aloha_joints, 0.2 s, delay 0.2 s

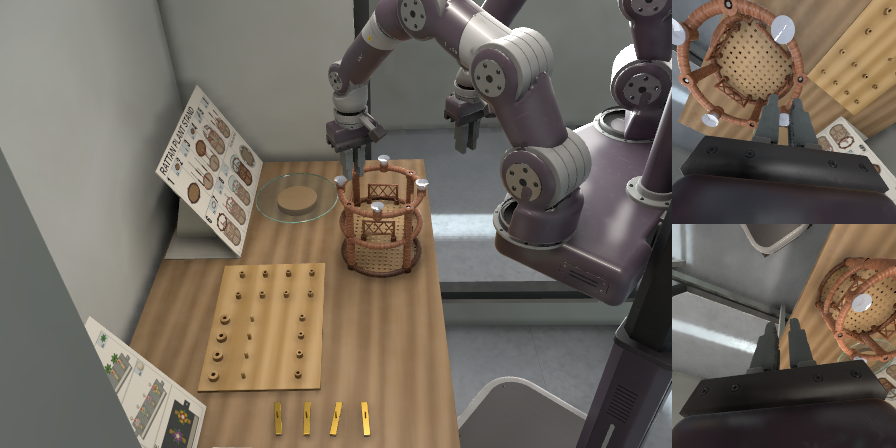R joints -20 10 35 109 -2 26 40, 356 -82 269, 0 -2 -100, 31 95 -2, 17. L joints -6 31 27 81 0 41 -15, 496 141 261, -1 0 -100, 37 93 0, 17. Torso joints 814. Base. Camera -238 949 1010, 54 -55 -63, -74 -67 -5
[-0.111, 0.548, 0.471, 1.410, -0.004, 0.719, -0.265, 0.18, -0.356, 0.179, 0.607, 1.901, -0.029, 0.462, 0.692, 0.18, 0.814, 0.000, 0.000, 0.000]

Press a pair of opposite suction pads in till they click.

[-0.122, 0.736, 0.387, 1.202, -0.009, 0.816, -0.507, 0.15, -0.561, 0.414, 0.541, 1.635, 0.005, 0.549, 0.846, 0.15, 0.814, 0.000, 0.000, 0.000]
